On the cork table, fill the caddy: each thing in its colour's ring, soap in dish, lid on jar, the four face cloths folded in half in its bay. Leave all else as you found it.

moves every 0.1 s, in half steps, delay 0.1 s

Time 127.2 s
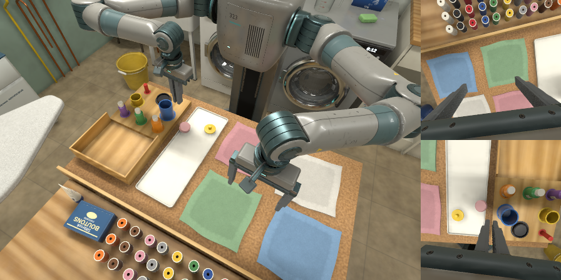C556 R469666410500600500415500553000e397603455 L529650309500600500415500553128e608595338

R499498503500500500540
R501500502500502500540
R502500499498506501540
R502502496498516501522
R505504493499524503500
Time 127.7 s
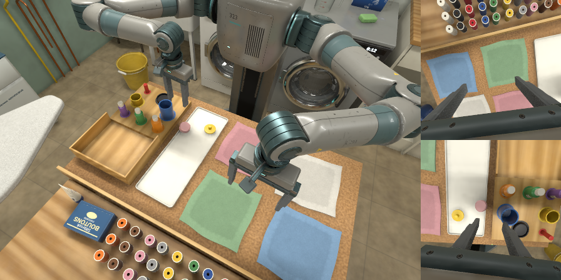C556 R469666410500600500416500555062e397603455 L529650309500600500415500553128e608595338

R506508490498534505500
R507510489498540505500
R508510486498544505500
R508510486498546505500
R508510486498548505500
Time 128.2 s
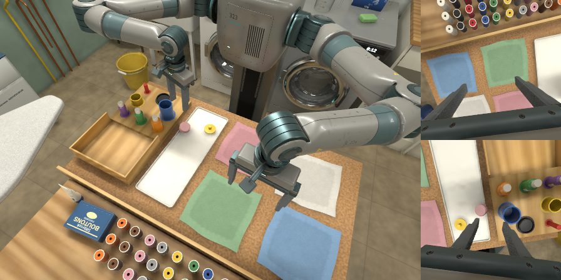C556 R470668408497600500432498573062e399603452 L529650309500600500415500553128e608595338

R508510486498550508500
R508510486498550508500e518492471
R507510489498550508500
R507510489498550505500
R508508486498550505500
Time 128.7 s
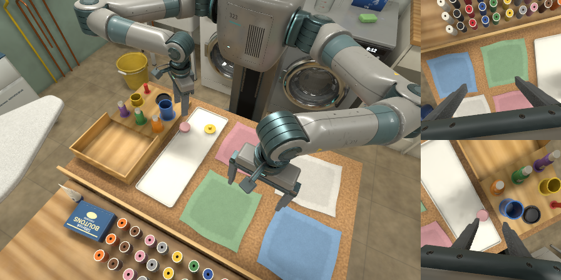C556 R472671405492600501460496591062e403602446 L529650309500600500415500553128e608595338

R508510486498550505500
R508510486498550508500
R509510488498550508500
R509510488498550508500
R509510488497550506500
